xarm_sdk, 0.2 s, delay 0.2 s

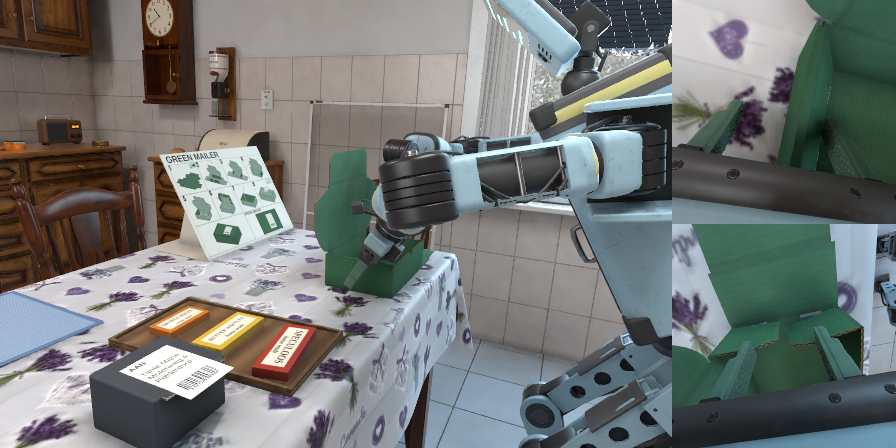R 505 -98 84, 1 0 -100, -100 5 -1, 63. L 514 151 44, 50 -4 -86, -5 -100 2, 85. Base. Camera 201 1069 394, 37 -90 -24, -92 -38 3
right.set_servo_cartesian([505.1, -98.1, 83.8, -179.5, 0.2, -92.6])
right.set_gripper_position(487)
left.set_servo_cartesian([514.1, 151.4, 43.7, 178.9, -30.3, -2.1])
left.set_gripper_position(656)
base.move(0.0, 0.0, 0.0)

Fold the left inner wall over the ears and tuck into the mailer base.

right.set_servo_cartesian([502.1, -99.1, 70.1, -179.9, -0.4, -92.4])
right.set_gripper_position(501)
left.set_servo_cartesian([515.1, 153.3, 41.7, 179.4, -30.3, -2.4])
left.set_gripper_position(654)
base.move(-0.1, 0.0, 0.0)
